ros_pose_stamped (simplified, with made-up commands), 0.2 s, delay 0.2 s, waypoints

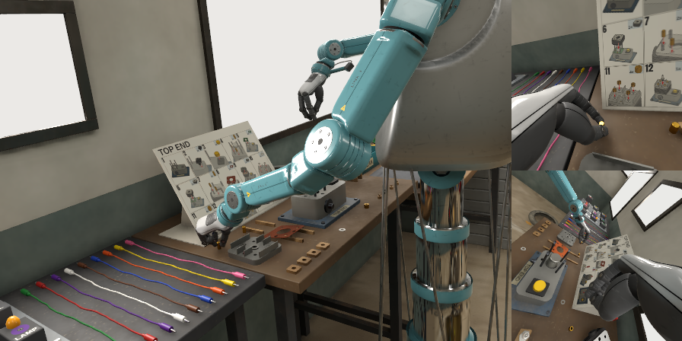R 388 -269 273, 0 0 -100, 57 82 0, 0, tips 14 44 117, 23 45 123, 7 48 124. L 537 172 21, 13 -48 -87, -97 -26 0, 0, tips 15 -37 124, 17 -57 125, 6 -44 68. Base. Camera -11 1098 498, 40 -88 -26, -92 -38 -10
right_pose: {position: {x: 0.3877, y: -0.2693, z: 0.2726}, orientation: {x: 0.301, y: 0.954, z: 0.001, w: 0.002}}
right_gripper: {position: 0.0000}
right_thumb: {thumb_x: 0.0141, thumb_y: 0.0435, thumb_z: 0.1174}
right_index: {index_x: 0.0235, index_y: 0.0452, index_z: 0.1233}
right_middle: {middle_x: 0.0071, middle_y: 0.0479, middle_z: 0.1238}
left_pose: {position: {x: 0.5375, y: 0.1717, z: 0.0213}, orientation: {x: 0.766, y: -0.589, z: 0.206, w: 0.157}}
left_gripper: {position: 0.0000}
left_thumb: {thumb_x: 0.0154, thumb_y: -0.0371, thumb_z: 0.1241}
left_index: {index_x: 0.0169, index_y: -0.0568, index_z: 0.1250}
left_middle: {middle_x: 0.0063, middle_y: -0.0440, middle_z: 0.0677}
base: {forward: 0.0000, left: 0.0000, turn_left: 0.000}

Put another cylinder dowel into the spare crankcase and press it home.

right_thumb: {thumb_x: 0.0131, thumb_y: 0.0375, thumb_z: 0.1183}
right_index: {index_x: 0.0255, index_y: 0.0502, index_z: 0.1263}
right_middle: {middle_x: 0.0041, middle_y: 0.0499, middle_z: 0.1258}
left_pose: {position: {x: 0.5361, y: 0.1703, z: 0.0353}, orientation: {x: 0.766, y: -0.589, z: 0.206, w: 0.157}}
left_thumb: {thumb_x: 0.0163, thumb_y: -0.0480, thumb_z: 0.1203}
left_index: {index_x: 0.0180, index_y: -0.0465, index_z: 0.1214}
left_middle: {middle_x: 0.0063, middle_y: -0.0440, middle_z: 0.0659}
base: {forward: -0.0003, left: -0.0005, turn_left: 0.000}
